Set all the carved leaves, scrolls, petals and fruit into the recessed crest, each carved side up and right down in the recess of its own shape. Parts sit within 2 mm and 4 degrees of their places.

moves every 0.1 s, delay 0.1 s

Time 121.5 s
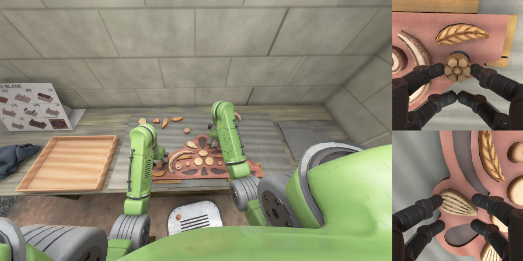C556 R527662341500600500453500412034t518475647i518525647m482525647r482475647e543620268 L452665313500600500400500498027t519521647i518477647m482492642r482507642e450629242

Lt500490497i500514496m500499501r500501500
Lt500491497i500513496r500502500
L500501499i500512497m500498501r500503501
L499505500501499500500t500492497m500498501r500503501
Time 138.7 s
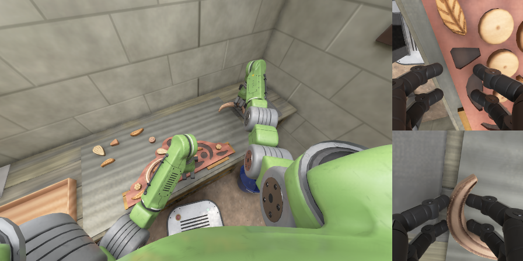C556 R573653401500600500420500440017t518484646i518517646m482518646r482481646e559595325 L490661301500600500486500599035t519526646i518474647m482474647r482526647e451618237

hold
R495498493 L490499502500495500500t500503500i500498500m500498500r500503500
R491499487500501500500 L478500505500489500500t500508500i500492500m500492500r500508500
R486500481500502500500 L466500509500483500500t500509500i500491500m500491500r500509500
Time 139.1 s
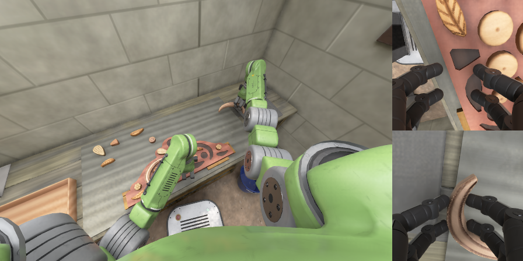C556 R571653400500600500420500440017t518484646i518517646m482518646r482481646e557598323 L487661302500600500480500598038t519527646i518473647m482473647r482527647e450619236

R481500476500502500500 L455500513500477500500
R477501470500503500500 L445500517500472500500
R475502467500503500500 L439501518500468501500
R474502466499503500500 L436501519501467501500
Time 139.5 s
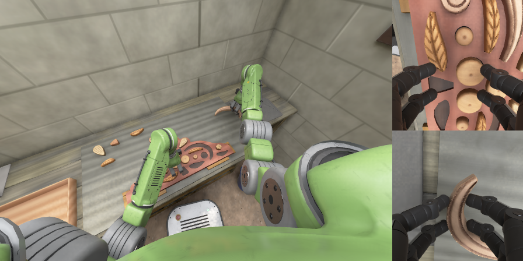C556 R563654389500600501418501443017t518484646i518517646m482518646r482481646e553607311 L466661309501600499446501584053t519535646i518465646m482465647r482535647e450620237

R474503466499503500500 L436501520501467501500
R474504466499503501500 L436501520500467501500
R475504466499503501500 L435502519500466501500
R475504466499503500500 L435501517500466501500
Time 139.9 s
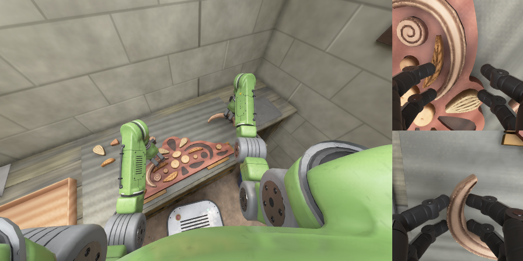C556 R552655374500600501415501447017t518484646i518517646m482518646r482481646e548613298 L438662318501600500412501547054t519535646i518465646m482465647r482535647e447621246

R474505466499504500500 L434501516500467501500
R474505466499504501500 L434501515501467502500
R474506465499503501500 L434501513501466502500
R475506465499503500500e494504471 L435501512500466501500
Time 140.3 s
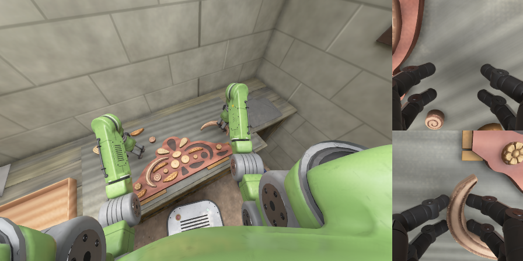C556 R541657360500600501413501451017t518484646i518517646m482518646r482481646e544618283 L410663325501600500400501498054t519535646i518465646m482465647r482535647e437622258

R475506466499503500500e495501471 L434501513500467501500
R474506466499503500500 L434502513501467502500e465492527
R475507467499503500500 L436502512501467502500
R478506470499503501500 L442500511501470501500
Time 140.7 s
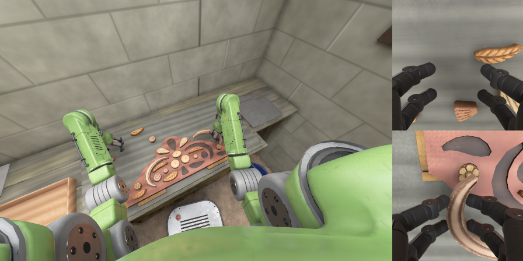C556 R530659345501600501410501456017t518484646i518517646m482518646r482481646e543619270 L381664330501600499414501450054t519535646i518465646m482465647r482535647e422617271

R481506473499502501500 L449500510501474501500
R485505478499502501500 L460500507501479502500
R489503484 L471499505501484502500
R494502489500501500500e501496493 L482498504501490501500
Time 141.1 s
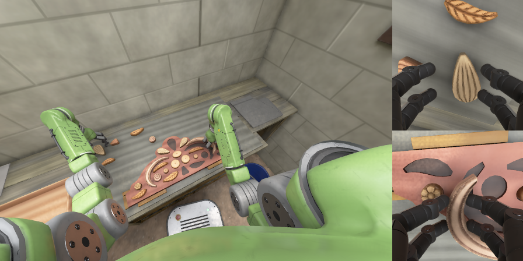C556 R522661335500600500409500459017t518484646i518517646m482518646r482481646e544622263 L361665334501600500437500422054t519535646i518465646m482465647r482535647e410612277

R497501493i500488496r500517493 L490498503500494501500
L496499501
R501500499499500501500
hold
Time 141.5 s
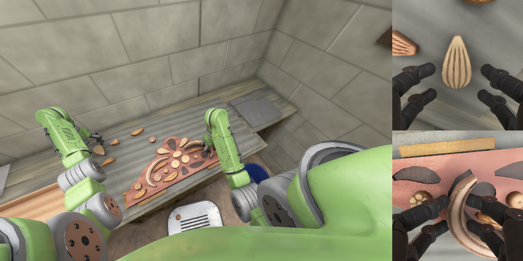C556 R521663332501600500409501460017t518484646i518517646m482518646r482481646e544621262 L356665335500600500444500417054t519535646i518465646m482465647r482535647e408611279

hold
hold
hold
R502500499
R502501500 L502498500
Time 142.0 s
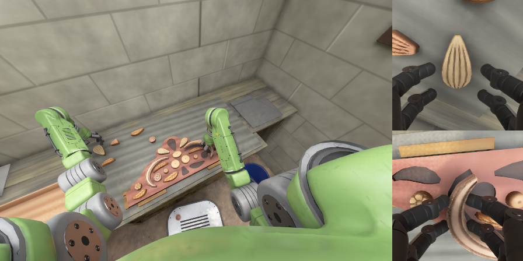C556 R521663332500600500409500460017t518484646i518517646m482518646r482481646e544621262 L356665335500600500444500417054t519535646i518465646m482465647r482535647e408611279

R502500500
R502499499501500500500
hold
R501500499
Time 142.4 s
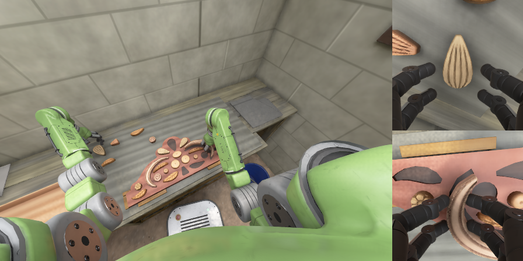C556 R521663332500600500409500460017t518484646i518517646m482518646r482481646e544622261 L356665335500600500444500417054t519535646i518465646m482465647r482535647e408611279

R501502499 L502502499
R501507499500500501500 L502508499
R501510499 L502512498
R502510499499500501500 L502512499
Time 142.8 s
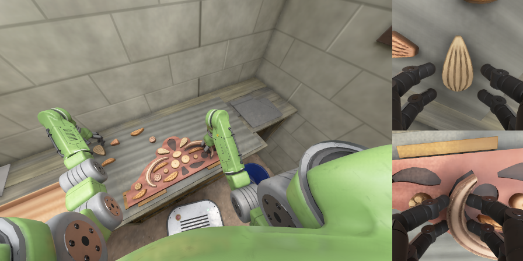C556 R521666332499600500409500460017t518484646i518517646m482518646r482481646e544623261 L357669335500600500443500418054t519535646i518465646m482465647r482535647e409613278

R502510499 L501511499
R501509499 L501510499
R501507499 L501508499
R501505499 L501506499
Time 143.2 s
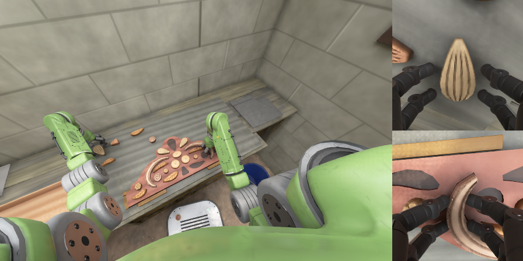C556 R521670332499600499409499459017t518484646i518517646m482518646r482481646e544625261 L357674335500600500444500417054t519535646i518465646m482465647r482535647e409614278

L501502499
L501500499
R501500499
hold
hold
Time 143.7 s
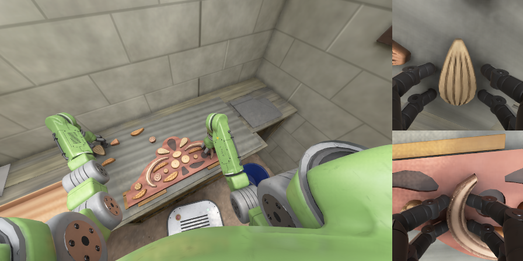C556 R521671332499600499409499460017t518484646i518517646m482518646r482482646e544626261 L357675335500600500444500417054t519535646i518465646m482465647r482535647e409615278

Rt500504499i500494498m500492497r500508497 L501500499t500495500i500505500m500506500r500494500
R501501499t500499500i500499500m500499500r500501500 L501501499t500489500i500511500m500511500r500489500
Ri500501500m500501500r500499500 Lt500488500i500512500m500512500r500488500
Rt500498500i500501500m500501500r500498500 Lt500498499i500504499m500504499r500496499
Rt500498500i500502500m500502500r500498500 Lt500498499i500506498m500509497r500491497
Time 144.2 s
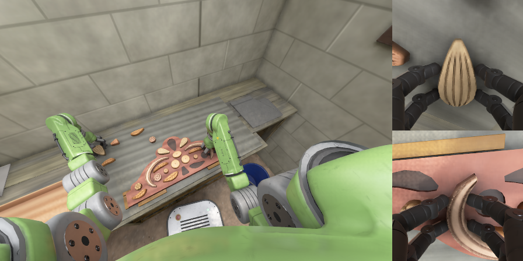C556 R521671332499600500409499460021t518482646i518519646m482520646r482480646e544626261 L356675335500600500444500417037t519526647i518473647m482471647r482529647e409615278

Rt500497500i500503500m500503500r500497500 Lt500493497i500513496m500516495r500484495
Rt500496500i500504500m500505500r500495500 Lt500491497i500513496m500516495r500483495
Rm500505500 Lr500483495
Rt500497500m500505500r500495501
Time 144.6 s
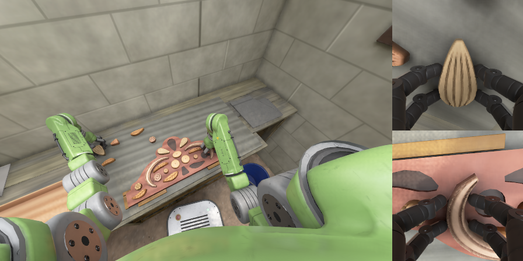C556 R521671332499600499409499460027t518479646i518522646m482523646r482477645e544626261 L357675335500600500444500417035t519526645i518475646m482472646r482529646e409615278

R501500499i500502500 L501497499t500493498
R501495499 L501491499
R501488500t500501500m500499500r500497501 L501484500
R501483500t500500501r500501500 L501478500
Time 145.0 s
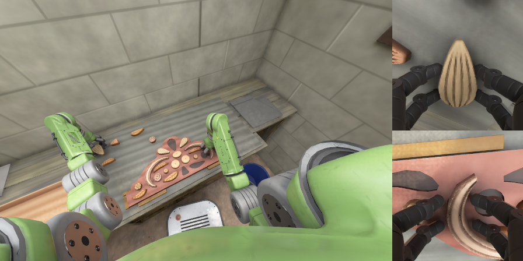C556 R521668332499600499409499459031t518477646i518524646m482526646r482474646e544625261 L357672335500600500444500417035t519526645i518475646m482472646r482529646e409614278

R502481499t500499500i500501500 L503475499
R501483499t500498500 L511478499500501500500
R501488499 L522484501500502500500
R501492499 L535490502500504500500
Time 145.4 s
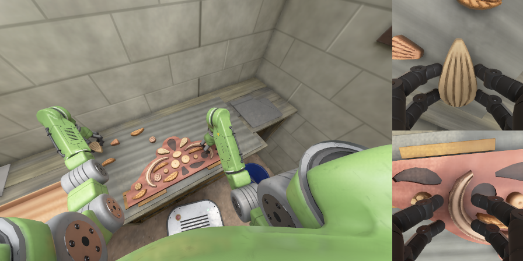C556 R521661332499600499409499460033t518476646i518524646m482525646r482475646e544621262 L361663335500600500442500418035t519526645i518475646m482472646r482529646e412613278

R501496499 L547494504500506500500
R501498499 L557497505500508499500
L564498505500509499500
L567499505499509500500
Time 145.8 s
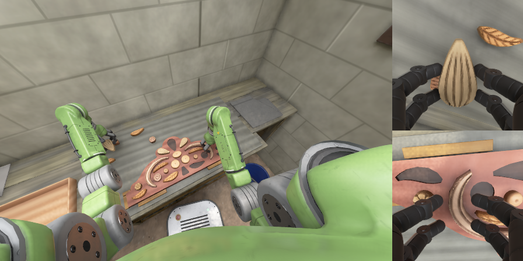C556 R521660332499600499409499460033t518475646i518524646m482525646r482475646e544620262 L384661337500600501434500425035t519526645i518475646m482472646r482529646e424618274

R501500499501500500500 L567500505499509500500
L567500505500508499500
L567500505500508499500
L566501505499509499500
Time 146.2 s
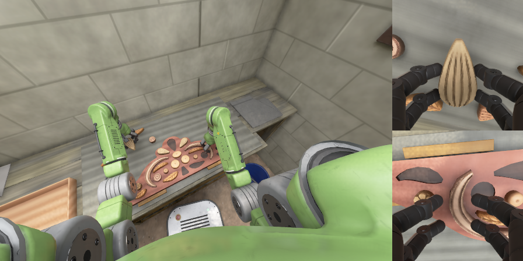C556 R521660332499600500409499460033t518475646i518524646m482525646r482475646e544620262 L413661340499600501425500434035t519526645i518475646m482472646r482529646e437622270

R500499500500500499500 L566501505500509499500
L566501505500509499500
L565502505500509499500
L560503505500508499500
